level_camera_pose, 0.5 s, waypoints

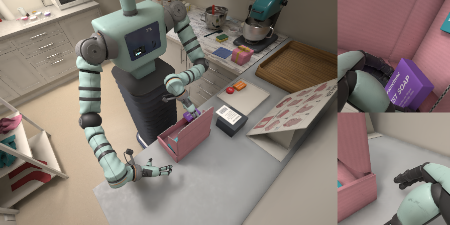R -88 702 245, 30 73 62, 92 -3 -40, 81, tips 13 -10 103, 18 89 104, 3 89 105. L 77 672 495, 25 95 19, -59 -1 81, 48, tips 12 -7 105, 17 -68 105, 4 -68 105. Base. Camera 1676, -6 79 60, 100 7 0
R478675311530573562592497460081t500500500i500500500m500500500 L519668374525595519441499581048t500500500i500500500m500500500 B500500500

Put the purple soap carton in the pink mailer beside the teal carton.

R478676311t500501500i500499500 L516683357524595519437500578033t500488499i500507499m500506499
